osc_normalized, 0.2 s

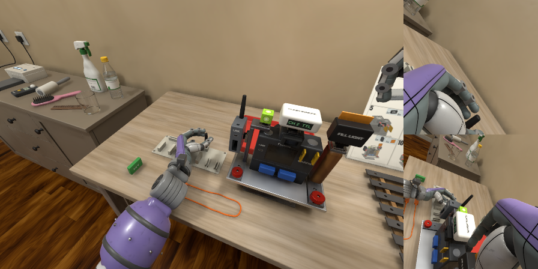R 389 -277 329, 1 1 -100, 77 64 1, 22, tips 15 21 124, 15 72 125, 6 43 74, -10 40 66. L 617 -13 70, 61 -79 -10, -79 -61 -1, 24, tips 15 -28 125, 24 -67 125, 7 -66 126, -10 -40 66. Base. Head 0 40. Camera 189 0 438, 77 0 -64, 0 -100 0

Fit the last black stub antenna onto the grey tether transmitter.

[0.000, 0.000, 0.000, 0.000, 0.000, 0.000, 0.54, 0.000, 0.000, 0.000, 0.000, 0.000, 0.000, 0.000, 0.000, 0.000, 0.000, 0.000, 0.000, 0.000, 0.001, -0.021, 0.000, 0.006, -0.001, 0.51, 0.000, 0.000, 0.000, 0.000, 0.000, 0.000, 0.000, 0.000, 0.000, 0.000, 0.000, 0.000, 0.000, 0.000, 0.000, 0.000, 0.000]
